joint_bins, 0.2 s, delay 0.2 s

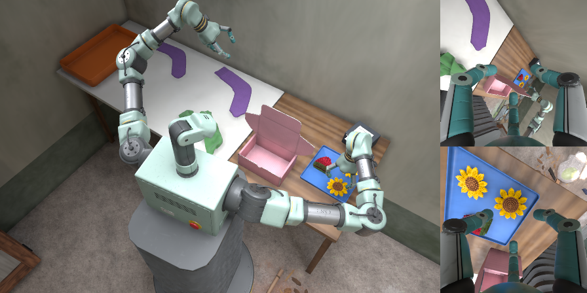R joints 57 71 -53 101 -141 121 -1, 438 -464 107, 0 0 -100, -97 24 0, 78, tips 0 -48 147, 40 23 147, -40 23 147. L joints 108 37 -75 76 -104 98 -13, 620 147 425, 35 -50 -79, 78 -31 54, 66, tips 0 41 147, 35 -21 147, -35 -21 147. Torso joints 357. Base. Camera -414 -356 1345, 51 27 -81, 44 -90 -2

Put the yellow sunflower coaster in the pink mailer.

121 127 129 126 129 120 131 135 128 129 128 128 128 128 128 128 128 128 128 128 128 128 128 128 119 128 128 128 128 128 128 128 128 128 128 128 128 128
